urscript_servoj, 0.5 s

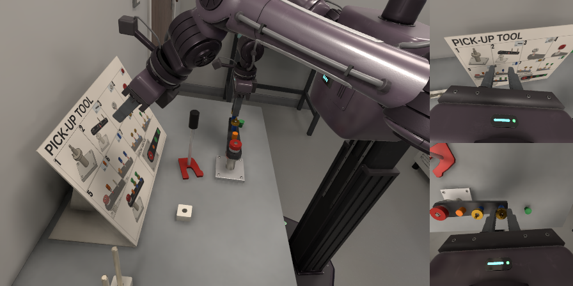R joints 122 40 -118 134 -69 12 6, 346 -139 128, 1 0 -100, -11 -99 0, 24. L joints 115 41 -102 93 -62 -2 -56, 650 141 282, 57 -21 -79, -35 -94 0, 30. Torso joints 740. Base. Camera 569 608 584, -18 -77 -62, -98 11 14
servoj([2.1212, 0.7018, -2.0621, 2.3346, -1.2012, 0.2027, 0.1115]) # right
rq_move(200) # right
servoj([1.9987, 0.7223, -1.7742, 1.6262, -1.0801, -0.0351, -0.9827]) # left
rq_move(186) # left
set_torso([0.740])
set_base([0.000, 0.000, 0.0000])

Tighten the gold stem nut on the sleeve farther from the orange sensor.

servoj([2.0617, 0.7173, -2.0021, 2.3318, -1.2534, 0.1876, 1.1516]) # right
rq_move(255) # right
servoj([1.9984, 0.7233, -1.7742, 1.6282, -1.0796, -0.0361, -0.9820]) # left
set_base([0.000, 0.000, 0.0002])
